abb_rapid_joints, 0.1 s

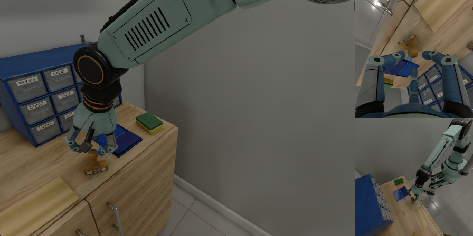R joints -56 46 76 -11 35 8, 360 575 903, 17 26 -95, 54 78 32, 41, tips 0 -29 146, 25 14 147, -24 14 146. Torso joints 267. Camera -38 445 1271, 79 -18 -58, -17 -98 8
MoveAbsJ [-56.5,46.2,75.8,-11.2,35.3,7.5], vmax, fine, tool0;
g_MoveTo 41.0;
Set_thumb [0.0,-28.9,146.2];
Set_index [24.6,14.3,146.7];
Set_middle [-24.4,14.0,146.4];
Set_torso [266.5];

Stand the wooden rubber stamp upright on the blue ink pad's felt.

MoveAbsJ [-56.2,48.9,74.9,-11.6,33.5,7.8], vmax, fine, tool0;
g_MoveTo 41.6;
Set_index [25.0,14.7,146.7];
Set_middle [-25.0,14.6,146.7];
